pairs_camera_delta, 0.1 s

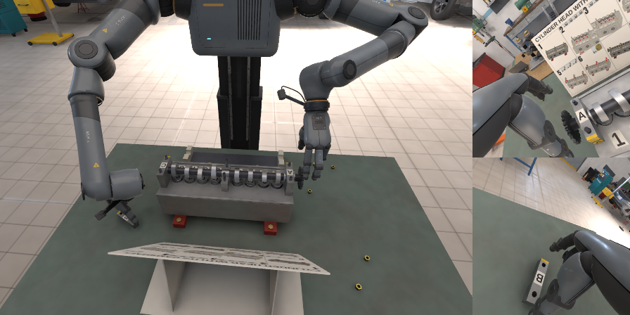R -368 174 773, 2 73 68, -78 -42 46, 71, tips 17 -13 122, 29 105 124, 6 43 75, -13 40 66. L 197 7 670, 1 72 69, -2 -69 72, 96, tips 17 13 122, 29 -105 124, 6 -107 124, -13 -40 67. Base. Camera 704, -2 -72 -69

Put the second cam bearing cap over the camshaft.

R: position x=+1 y=+6 z=+7 rotation rx=+0.0 ry=+0.4 rz=+0.3 grip=+1 thumb thumb_x=+0 thumb_y=+0 thumb_z=+0 index index_x=+0 index_y=+0 index_z=-1 middle middle_x=+0 middle_y=+0 middle_z=+0 ring ring_x=+0 ring_y=+0 ring_z=+0 | L: position x=+6 y=+4 z=-9 rotation rx=+0.0 ry=-1.1 rz=-1.0 thumb thumb_x=+0 thumb_y=-3 thumb_z=+1 index index_x=+0 index_y=+3 index_z=+1 middle middle_x=+0 middle_y=+4 middle_z=+0 ring ring_x=+0 ring_y=+0 ring_z=-1 | base forward=+0 left=+0 turn_left=+0.0
